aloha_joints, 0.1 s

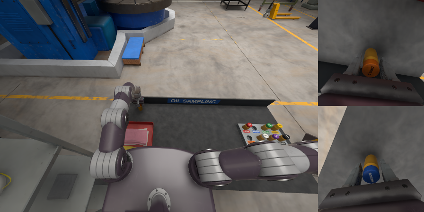R joints 83 55 30 71 0 24 -41, 112 -618 50, 0 0 -100, 68 73 0, 53. L joints 2 74 12 52 0 41 0, 579 209 50, 0 0 -100, -3 100 0, 52. Torso joints 814. Base. Camera 14 1 879, 57 3 -82, 5 -100 0
[0.042, 1.298, 0.215, 0.908, 0.001, 0.720, -0.008, 0.55, 1.454, 0.952, 0.530, 1.245, 0.009, 0.416, -0.710, 0.56, 0.814, 0.000, 0.000, 0.000]

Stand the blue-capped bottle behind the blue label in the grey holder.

[0.041, 1.300, 0.214, 0.906, -0.001, 0.721, -0.006, 0.53, 1.455, 0.955, 0.528, 1.242, 0.011, 0.419, -0.713, 0.54, 0.814, 0.000, 0.000, 0.000]
